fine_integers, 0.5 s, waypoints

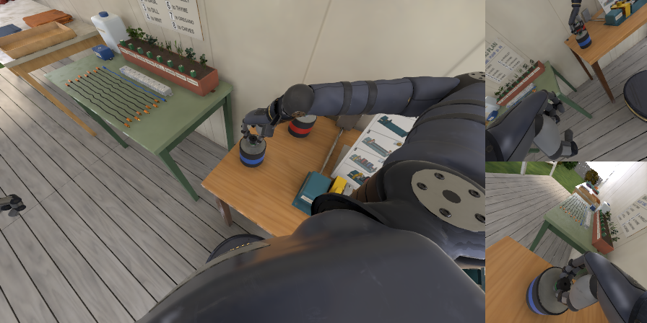R 428 -219 963, 0 0 -100, 88 48 0, 21, tips 16 27 124, 24 63 126, 6 64 125, -10 43 56, -22 42 51. L 389 402 1040, 0 0 -100, -50 86 0, 21, tips 17 -22 106, 17 -73 107, 6 -43 74, -10 -40 66, -22 -39 59. Base. Camera 111 -28 1407, 47 -22 -85, -43 -90 0
42787,-21927,96329,-15948,-27008,-5,2114,1640,2730,12446,2408,6265,12577,552,6423,12478,-1017,4329,5572,-2185,4181,5118,38871,40209,104046,-8183,30315,-13,2147,1686,-2151,10613,1696,-7268,10725,647,-4328,7437,-978,-4016,6593,-2152,-3874,5911,0,0,0

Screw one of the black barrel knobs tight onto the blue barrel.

42925,-22230,96027,-26827,-16232,100,621,1640,4830,11746,2228,5076,12200,537,5566,12175,-1030,4362,5546,-2114,4092,5201,38962,40132,104043,-8188,30321,2,2157,1635,-2093,10637,1720,-7342,10756,649,-4329,7447,-981,-4020,6581,-2131,-3875,5913,3,0,-2
